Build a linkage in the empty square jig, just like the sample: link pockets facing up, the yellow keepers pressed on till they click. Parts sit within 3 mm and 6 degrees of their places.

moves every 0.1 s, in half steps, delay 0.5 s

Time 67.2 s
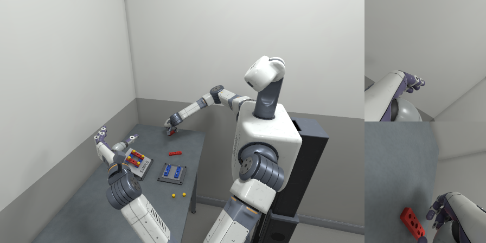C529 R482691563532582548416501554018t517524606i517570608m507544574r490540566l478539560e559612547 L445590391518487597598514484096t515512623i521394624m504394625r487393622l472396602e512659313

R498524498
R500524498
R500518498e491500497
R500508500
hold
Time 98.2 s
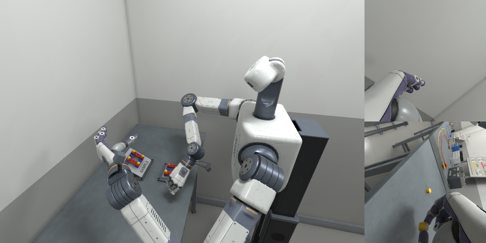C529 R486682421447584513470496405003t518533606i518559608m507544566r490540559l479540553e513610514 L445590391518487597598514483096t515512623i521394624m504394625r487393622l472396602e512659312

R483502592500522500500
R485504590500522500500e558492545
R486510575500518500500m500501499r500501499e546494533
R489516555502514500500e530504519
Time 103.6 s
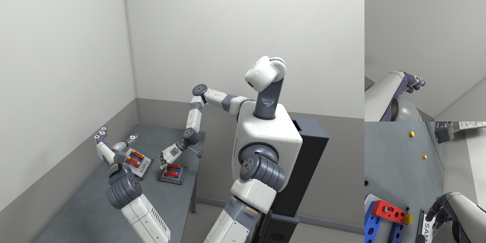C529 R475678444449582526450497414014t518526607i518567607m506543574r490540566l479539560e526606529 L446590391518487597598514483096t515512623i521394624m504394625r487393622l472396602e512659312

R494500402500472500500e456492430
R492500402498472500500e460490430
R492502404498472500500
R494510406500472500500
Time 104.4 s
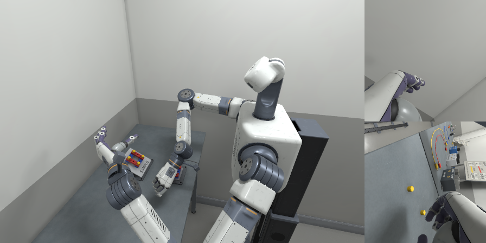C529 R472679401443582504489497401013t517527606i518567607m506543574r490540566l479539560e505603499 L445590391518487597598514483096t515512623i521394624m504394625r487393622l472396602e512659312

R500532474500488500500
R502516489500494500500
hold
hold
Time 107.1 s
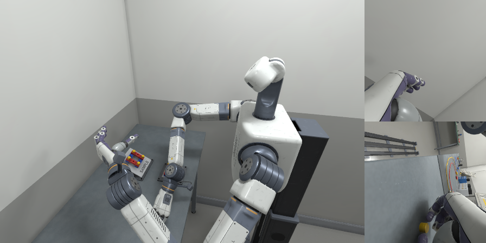C529 R471696382443582491512497401008t517530606i518564607m506543574r490540566l479539560e501615482 L445590391518487597598514483096t515512623i521394624m504394625r487393622l472396602e512659312

Rt501502498i501498498m500500498r500501498l500501499
Rt501505497i501496497m500500497r500500497l501500497
Rm500500497l501500497
R500496500t500505498i500494498m500500497r500500497l501500497
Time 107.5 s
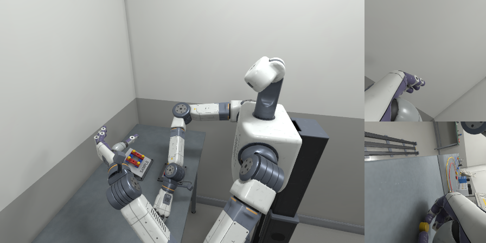C529 R470696382443582491512497401005t517532607i518560608m506543574r490540566l479539560e501615482 L445590391518487597598514483096t515512623i521394624m504394625r487393622l472396602e512659312

R500476500t500503499i500496499m500500497r500500497l501500497
R501454504500504500500t500501500i500498500m500500497e496458503
R505436519500514500500m500500497r500501498l500501498e500450522
R513434538500524500500e507462539 Le500500500
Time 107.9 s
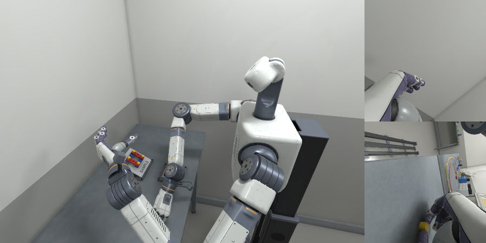C529 R470696382443582491512497401003t518533605i519560607m506543571r490540563l479539557e501615482 L445590391518487597598514483096t515512623i521394624m504394625r487393622l472396602e512659312

R521454565500530500500i501497498m500501498e515484562
R527478589500532500500t500502499i501496498r499501499e523504577
R531498598500532500500t500503499i501495498m500501498r499501498l500501499e530524580
R531500600500534500500t500503498m500500498e533520578
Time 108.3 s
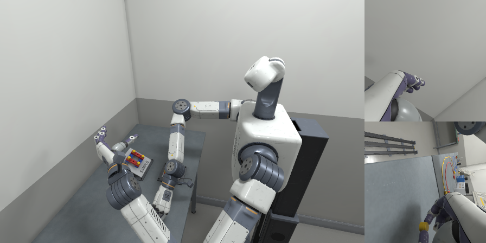C529 R471687384443582493507497400004t518533606i518560608m507543568r490540560l479539554e500608484 L445590391518487597598514484096t515512623i521394624m504394625r487393622l472396602e511659312

R533504598500534498500t500504498i501495498m500500498r500501498l500501498e536520571
R531502598502532500500t500505497i501494497m500500498r500501498e540516570
R531502600502532500500t500505498e544512570
R531502600502532500500i501493497r500501499e547512565
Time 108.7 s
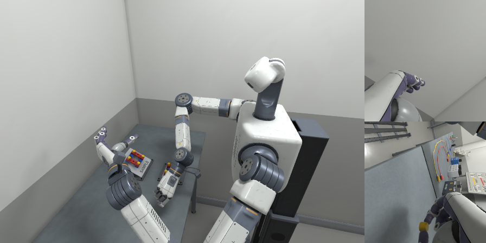C529 R476680402443582506484496401004t518533606i518560607m507545566r490541559l479541553e505608499 L445589391518487598598514484096t515512623i521394624m504394625r487393622l472396602e512659312

R530504596500532500500e548510559
R529508588500530500500e550512556
R522514569502524500500
R514518546502518500500
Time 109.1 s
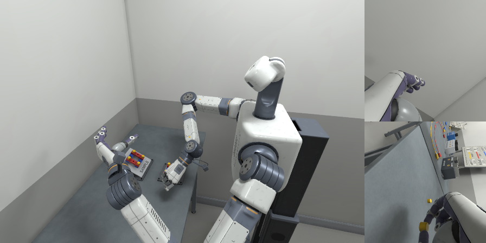C529 R484680426447582521458496409003t518533606i518559607m507545563r490542556l478542551e514611515 L445590391518487597598514484096t515512623i521394624m504394625r487393622l472396602e512659312

R506514521i501495497
R503506506t500502499i500496498
R500502500i500497499m500500502r500500501l500500501
Rr500499502l500499502
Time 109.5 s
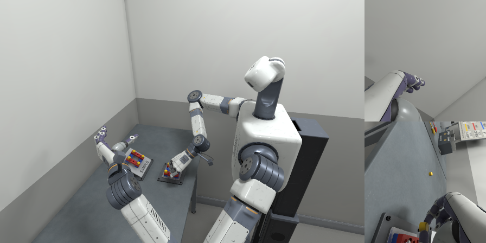C529 R490682443451582530442496418003t518533606i518559608m507545563r490543556l478542551e525614527 L445589391518487598598514483096t515512623i521394624m504394625r487393622l472396602e512659312

Rm500500503r500499502
R498502500
R498506500
R500510500
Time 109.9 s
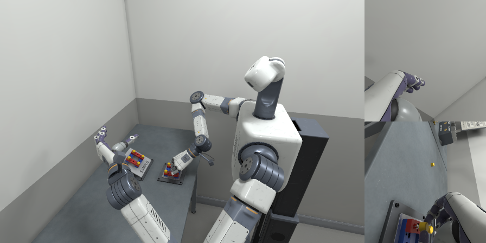C529 R490683446453582532439496421004t518533606i518559608m507545564r490543557l478542552e527616528 L445590391518487597598514484096t515512623i521394624m504394625r487393622l472396602e512659312

R500510500
R500510500
R500510500
hold
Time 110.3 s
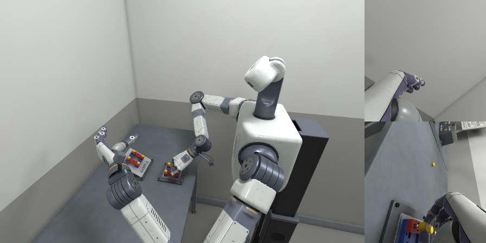C529 R490684446453582532439496421004t518533606i518560608m507545566r490542558l478541553e526616528 L445590391518487597598514483096t515512623i521394624m504394625r487393622l472396602e512659312

hold
hold
hold
Rt500501500r500500501
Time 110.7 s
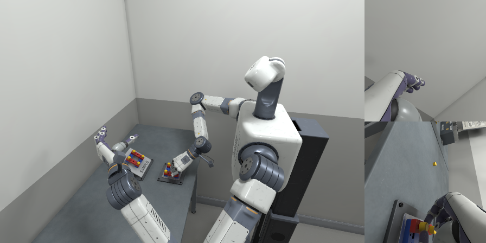C529 R490686446453582532439496421004t518533606i518560608m507545566r490542558l478541553e527618528 L445590391518487597598514483096t515512623i521394624m504394625r487393622l472396602e512659312

Ri500499500r500500501
Rt500499500i500501500r500500499
Rt500497501i500503500r500500499
Rt500495501i499505500
Rt500493500i499507499m500499504r500499503l501499502
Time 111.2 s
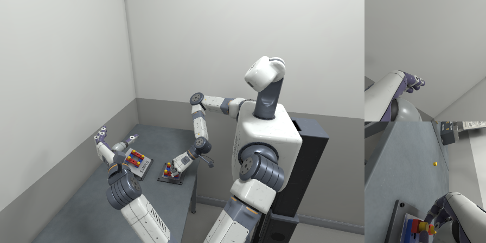C529 R490686446453582532439496421004t518533606i518560608m507545566r490542558l478541553e527618528 L445590391518487597598514483096t515512623i521394624m504394625r487393622l472396602e512659312

Rt500496499m500499505r500499505l501499504
Rt500499499i500502500m500500505r500500504
R500498500m500500504r500501503l500500504
R500488500r500500502l500500502
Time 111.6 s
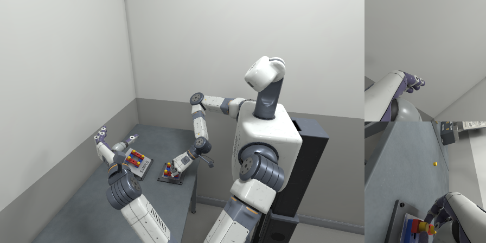C529 R490686446453582532439496421007t518531607i518562608m507545566r490542558l478541553e527618528 L445590391518487597598514483096t515512623i521394624m504394625r487393622l472396602e512659312

R498478498m500500502l500500502
R494478491r500499501
R491486483r500499501e479486481
R489498482r500499501e478496475
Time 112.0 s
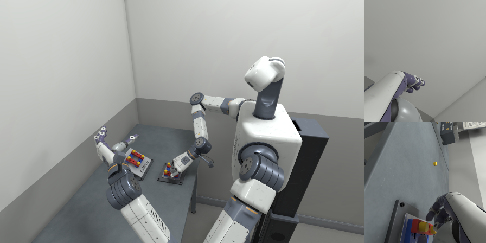C529 R490686446453582532439496421014t518526606i517567608m507544572r490541563l479539557e527618528 L445590391518487597598514483096t515512623i521394624m504394625r487393622l472396602e512659312

R487506482
R494512491r500500501
R500512498
R502514502
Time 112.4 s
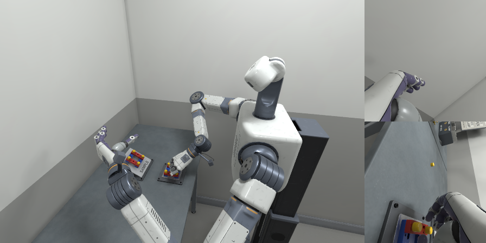C529 R489682444453582532439496421014t518527606i517567608m507544574r490541565l478539559e525615526 L446590391518487597598514483096t515512623i521394624m504394625r487393622l472396602e512659312

R502520502
Rt502499502
Rt504498503
R498512502t505498503
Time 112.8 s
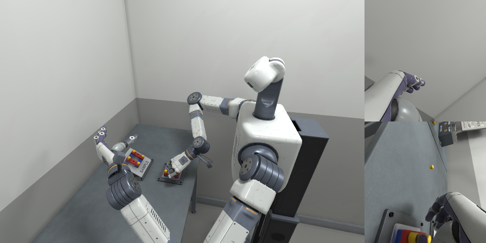C529 R488684441453582532439496421013t517527606i517567608m507544574r490540566l479539559e522616524 L445590391518487597598514483096t515512623i521394624m504394625r487393622l472396602e512659312

Rt506497504
R498510502t507497504
R496500503t508496504
R494488501t508496504
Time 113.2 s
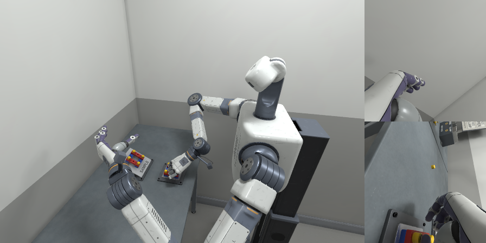C529 R488685441452582533439496421012t513529604i517567608m507544574r490540566l479539559e522617524 L446589391518487597598514483096t515512623i521394624m504394625r487393622l472396602e512659312

R491476493t507497503
R485468482
R467474459500492500500t498501499e468472469
R449486436500484502500t495502498e457476450
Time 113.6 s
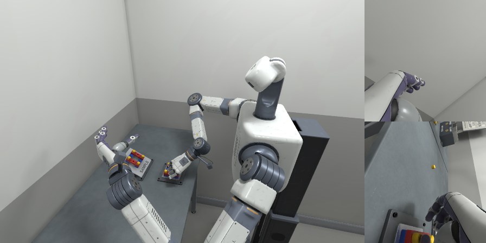C529 R488684441453582533439497421013t516528606i517567608m507544574r490540566l479539559e522617524 L446590391518487597598514483096t515512623i521394624m504394625r487393622l472396602e512659312

R438494423502482502500e454484443
R436498422500480500500e459490440
R436498422500480502500e464492443
R436498423500480502500e465488439
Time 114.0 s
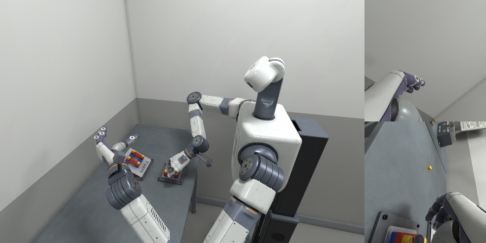C529 R484679437452582531441497419016t522525609i517567608m507544574r490540566l479539559e519613521 L446589392518487597598514483096t515512623i521394624m504394625r487393622l472396602e512659312

R438500423500480502500e469492438
R438502421498480502500e471490434
R438506421498480502500e475496433
R439514425500480502500e479504433
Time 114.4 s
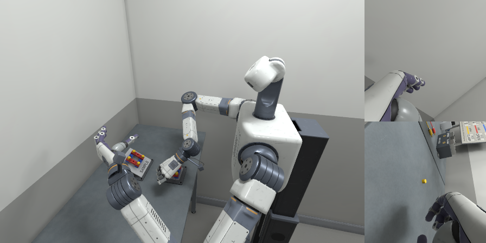C529 R472678422448581526452497413014t518526607i517567608m507544574r490540566l479539559e509610507 L445590391518487597598514484096t515512623i521394624m504394625r487393622l472396602e512659312

R444530432500480502500e482512432
R454550443498480502500
R464552457498484502500
R475544472498488502500e499536468
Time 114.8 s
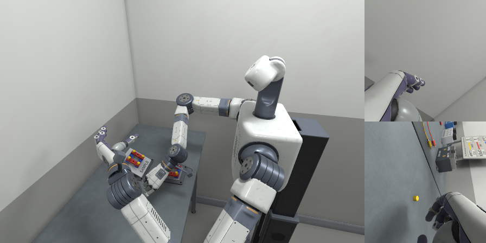C529 R456679403444581518466497406014t518526607i517567608m507544574r490540566l479539559e503608493 L445590391518487597598514483096t515512623i521394624m504394625r487393622l472396602e512659312

R489526486e502528488
R497510496500498500500e502514498
hold
hold
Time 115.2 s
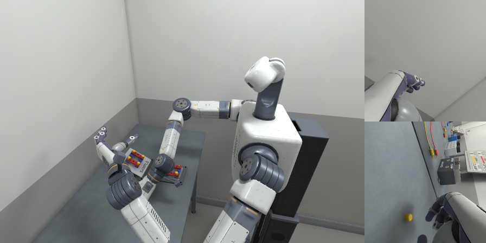C529 R445687390441580510479497402014t518526607i517567608m507544574r490540566l479539559e500612480 L445590391518487597598514483096t515512623i521394624m504394625r487393622l472396602e512659312

hold
hold
hold
R502500500
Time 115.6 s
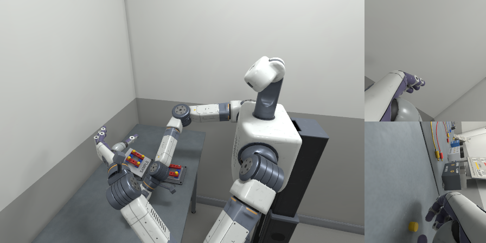C529 R444690388440580508482497402014t518526607i517567608m507544574r490540566l479539559e500615477 L445590391518487597598514483096t515512623i521394624m504394625r487393622l472396602e512659312

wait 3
R500514500e505524503
R500526500e509542505
R500526502e509538505
R500518502e504520501
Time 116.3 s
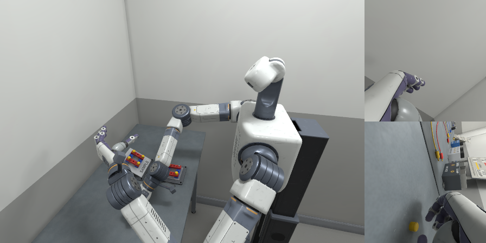C529 R444690388440580508482497402014t518526607i517567608m507544574r490540566l479539559e500615478 L445590391518487597598514483096t515512623i521394624m504394625r487393622l472396602e512659312

hold
R500502498
hold
hold
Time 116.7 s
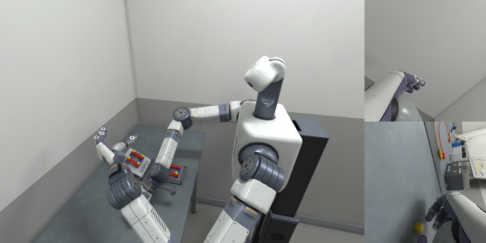C529 R444695388440580508482497402014t518526607i517567608m507544574r490540566l479539559e501622478 L445590391518487597598514484096t515512623i521394624m504394625r487393622l472396602e512659312

Rt500505500i500495500
hold
Ri501495500
Ri501494500
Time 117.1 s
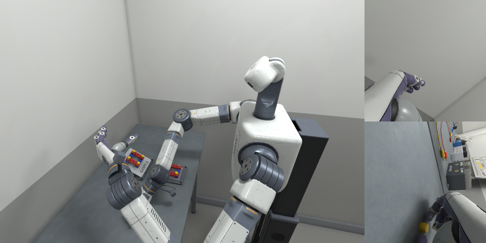C529 R444695388440580508482497402014t517526607i517567608m507544574r490540566l479539559e501622478 L445590391518487597598514483096t515512623i521394624m504394625r487393622l472396602e512659312

Rt500501500
Rt500502499
Rt500500498i500498498
Rt501503497i501497497m500500498r500500498l500500498
R500496500t501505497i501495496m500500497r500500497
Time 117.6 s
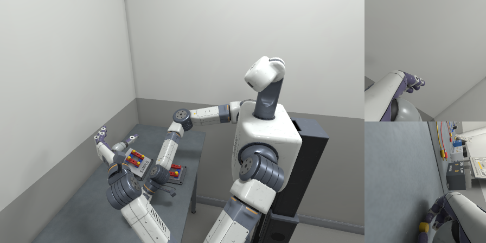C529 R444695388440580508482497402007t518531607i518562608m507544574r490540566l479539559e501622478 L445590391518487597598514483096t515512623i521394624m504394625r487393622l472396602e512659312

R500478502m500500497r500500497l501500497
R501456504500502500500t500504499i501494498m500500497r500500497
R509436517500508500500m500500497r500500497l501501498
R524430533500512500500i501493498m500500497r500500497l500500498
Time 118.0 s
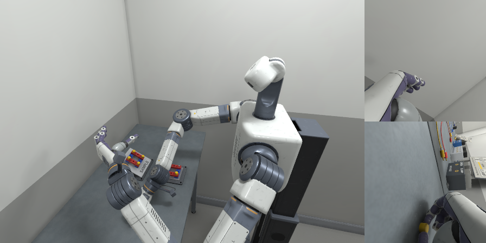C529 R444695388440580508482497402005t518531606i518559608m507544574r490540566l479539559e501622478 L445590391518487597598514483096t515512623i521394624m504394625r487393622l472396602e512659312

R540452558500514498500t499502499i500495498m500500497r500500497l500500498
R551480577500514498500t500503498m500500497r500500497l500500498e519490574
R557494586500516500500i501494497m500500497l500501498e528504582
R559500585500516500500t500504498i501493497m500500497r500501498l500501498e531506578
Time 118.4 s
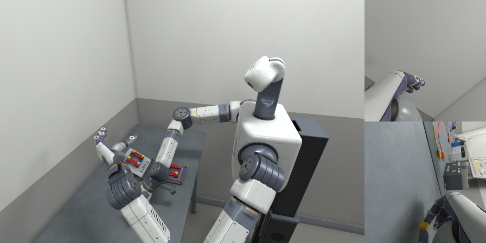C529 R444689388440580509481497402003t518533606i519559607m507544570r490540562l479540556e501617481 L445590391518487597598514483096t515512623i521394624m504394625r487393622l472396602e512659312

R559502585500516500500l500501498
R559504585502516500500m500501498
R559502585502516500500i501493496r499501499l500501499
R557502586500514498500e550506571
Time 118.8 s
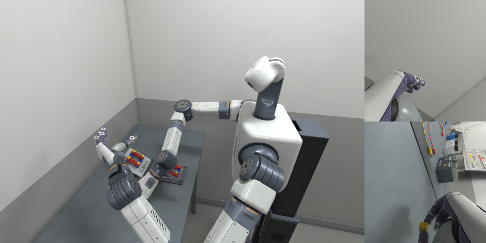C529 R454680402442580515471496404003t518533606i518559608m507544566r490540559l479540554e505614497 L445590391518487597598514483096t515512623i521394624m504394625r487393622l472396602e512659312

R557504586500514498500e554502570
R559502585502516500500r500502499e558502569
R559502583502516500500e562500565
R557502584502516500500
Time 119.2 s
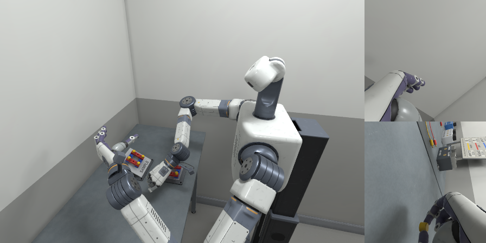C529 R468680423444580522459496409004t518533606i518559608m507545563r490541557l478541551e514617513 L445590391518487597598514484096t515512623i521394624m504394625r487393622l472396602e512659312

R556504582502516500500
R554506578500514500500
R541512560500510498500
R527518538500508498500t500503498i501494497e540502522
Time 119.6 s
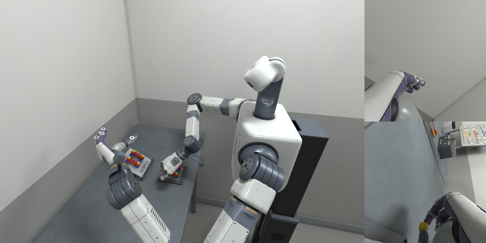C529 R481680442447580528449496414004t518533606i518558608m507545563r490543556l478542551e527617528 L445590391518487597598514483096t515512623i521394624m504394625r487393622l472396602e512659312

R511514518t500501499i501496498
R501506506502502500500t500500499i501497498m500500502r500499501l501499501
Rm500499503r500499502l501499502
R500500500t499501499r500499502
